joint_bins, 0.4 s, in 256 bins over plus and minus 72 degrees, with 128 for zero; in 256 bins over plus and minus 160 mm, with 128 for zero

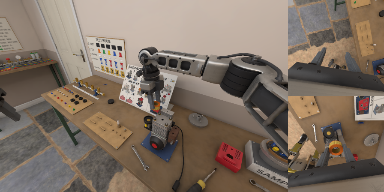R joints 96 19 -93 67 -84 103 4, 517 -128 235, -13 -15 -98, 69 -72 1, 42. L joints 97 77 -76 117 -94 100 -123, 409 361 313, 28 11 -95, 32 -95 -2, 62. Torso joints 450. Base. Camera 128 -14 543, 82 -13 -55, -16 -99 0

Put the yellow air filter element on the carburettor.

119 120 125 122 124 119 128 84 128 128 128 128 128 128 128 143 128 128 128 128
